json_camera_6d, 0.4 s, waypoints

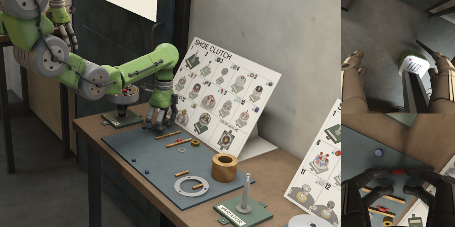R -31 50 1636, -5 90 43, 48 -35 80, 28, tips 19 -22 131, 18 21 131, -18 16 128, -18 -16 129. L -434 -267 1885, -6 90 43, 82 29 -50, 126, tips 18 74 147, 18 -74 147, -18 -74 147, -18 74 147. Base. Camera 762, 5 -90 -43
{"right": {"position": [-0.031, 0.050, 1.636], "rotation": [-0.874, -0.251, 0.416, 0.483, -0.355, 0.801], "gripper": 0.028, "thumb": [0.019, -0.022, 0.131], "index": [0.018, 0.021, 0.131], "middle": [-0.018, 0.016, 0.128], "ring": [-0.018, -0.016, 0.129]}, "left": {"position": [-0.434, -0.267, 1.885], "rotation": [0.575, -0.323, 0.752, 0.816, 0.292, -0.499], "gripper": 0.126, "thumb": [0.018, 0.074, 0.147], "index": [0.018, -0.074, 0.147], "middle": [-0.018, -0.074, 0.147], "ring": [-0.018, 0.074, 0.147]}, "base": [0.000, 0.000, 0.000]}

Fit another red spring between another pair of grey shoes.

{"right": {"position": [-0.051, -0.019, 1.627], "rotation": [-0.990, -0.103, 0.097, 0.132, -0.424, 0.896], "gripper": 0.013, "thumb": [0.019, -0.019, 0.129], "index": [0.018, 0.015, 0.129], "middle": [-0.018, 0.016, 0.129], "ring": [-0.018, -0.016, 0.129]}, "left": {"position": [-0.434, -0.267, 1.884], "rotation": [0.575, -0.323, 0.752, 0.816, 0.292, -0.499], "gripper": 0.126, "thumb": [0.018, 0.074, 0.147], "index": [0.018, -0.074, 0.147], "middle": [-0.018, -0.074, 0.147], "ring": [-0.018, 0.074, 0.147]}, "base": [0.000, 0.000, 0.000]}
